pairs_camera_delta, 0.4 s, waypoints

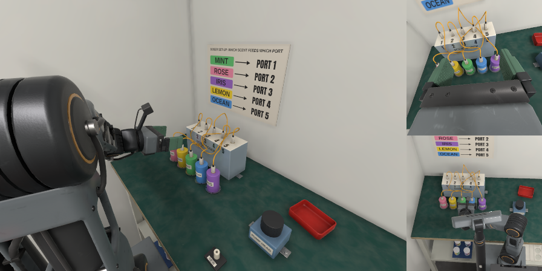R -110 4 600, 76 -9 65, 63 34 -69, 94. Base. Camera 530, -2 -88 -47

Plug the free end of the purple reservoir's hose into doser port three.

done
